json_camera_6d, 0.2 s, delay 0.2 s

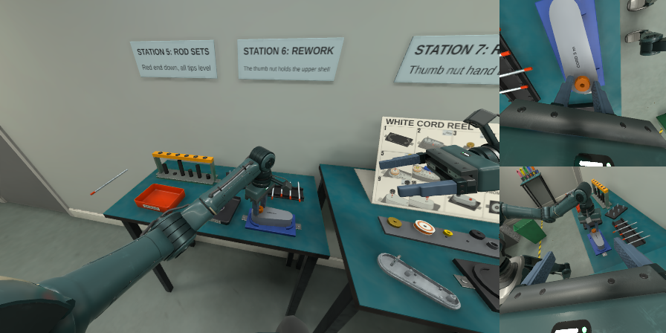R 317 21 365, -86 20 47, 35 -42 84, 110. L 36 150 607, 0 83 55, -61 44 -66, 35. Base. Camera 529, 0 -84 -55
{"right": {"position": [0.317, 0.021, 0.365], "rotation": [-0.367, -0.884, -0.291, 0.353, -0.421, 0.835], "gripper": 0.110}, "left": {"position": [0.036, 0.150, 0.607], "rotation": [0.789, 0.341, -0.510, -0.614, 0.435, -0.659], "gripper": 0.035}, "base": [0.000, 0.000, 0.000]}

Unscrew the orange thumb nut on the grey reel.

{"right": {"position": [0.317, 0.021, 0.365], "rotation": [-0.367, -0.884, -0.291, 0.353, -0.421, 0.835], "gripper": 0.078}, "left": {"position": [0.036, 0.151, 0.607], "rotation": [0.789, 0.341, -0.510, -0.614, 0.435, -0.659], "gripper": 0.000}, "base": [0.000, 0.000, 0.000]}
